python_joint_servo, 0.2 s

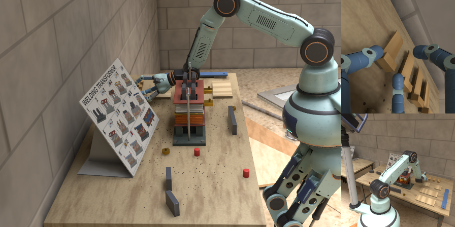R joints 27 53 99 -22 -49 72, 655 -271 46, 92 -16 -37, 3 -89 46, 48, tips 0 -32 147, 28 16 147, -28 16 147. Torso joints 289. Base. Camera 688 1558 802, -8 -90 -43, -99 11 -4
arm.servo_j([0.464, 0.919, 1.734, -0.387, -0.852, 1.255])
arm.gripper.move(0.048)
arm.move_thumb(0.000, -0.032, 0.147)
arm.move_index(0.028, 0.016, 0.147)
arm.move_middle(-0.028, 0.016, 0.147)
torso.move(0.289)
base.move(0.000, 0.000, 0.000)

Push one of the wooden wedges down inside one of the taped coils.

arm.servo_j([0.460, 0.948, 1.709, -0.379, -0.855, 1.249])
